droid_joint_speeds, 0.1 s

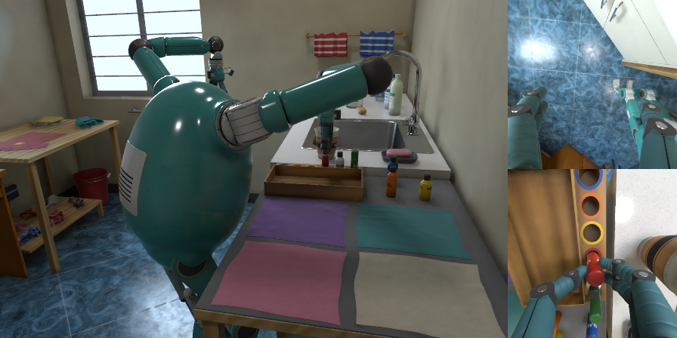R joints 117 59 -87 111 106 -80 31, 428 -106 109, 0 0 -100, 73 69 0, 15, tips 0 -15 146, 12 17 147, -12 18 147. L joints 64 126 -40 115 -59 89 -73, 319 454 206, 0 0 -100, 0 -100 0, 126, tips 0 75 145, 12 -74 147, -12 -74 147. Torso joints 451. Base. Camera -469 -1082 524, 49 80 -35, 84 -54 -4

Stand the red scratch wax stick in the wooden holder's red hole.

[-0.03, -0.03, -0.01, 0.02, -0.04, 0.04, 0.04, 1.00, 0.000, 0.000, 0.000, 0.000, 0.000, 0.000, 0.000, 0.000, 0.000, 0.00, 0.00, 0.00, 0.00, 0.00, 0.00, 0.00, 0.00, 0.000, 0.000, 0.000, 0.000, 0.000, 0.000, 0.000, 0.000, 0.000, 0.000, 0.000, 0.000, 0.00]
